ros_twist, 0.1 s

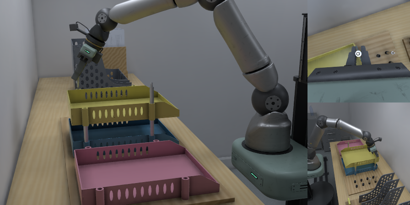R 646 -255 213, 50 -12 -86, -23 -97 0, 12. Camera 683 1134 468, -21 -94 -25, -97 22 -1

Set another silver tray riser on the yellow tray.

twist: {linear: {x: -0.010, y: 0.002, z: -0.050}, angular: {x: 0.00, y: 0.00, z: 0.00}}
gripper: {position: 0.000}
